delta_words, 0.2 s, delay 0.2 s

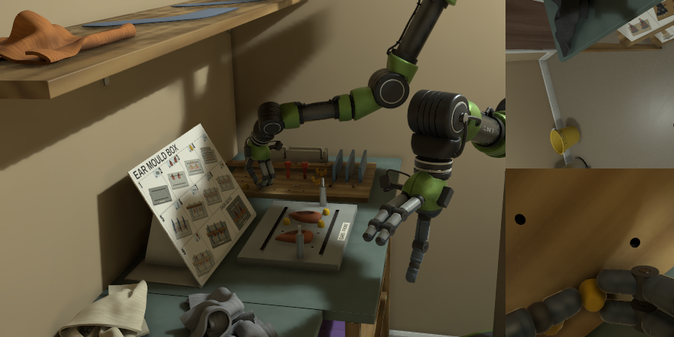R -13 663 1829, 0 100 0, 58 0 -82, 10, tips 0 -14 129, 12 13 131, -12 13 131. L 203 456 908, -52 69 -50, 50 72 48, 126, tips 0 75 145, 12 -74 147, -12 -74 147. Base. Camera 690, -2 31 95, 100 5 0

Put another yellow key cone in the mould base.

R right 23 up 44 near 57 ccw 2 close 10t500503499i500495497m500497498 L right 0 tipaway 0 B500500500
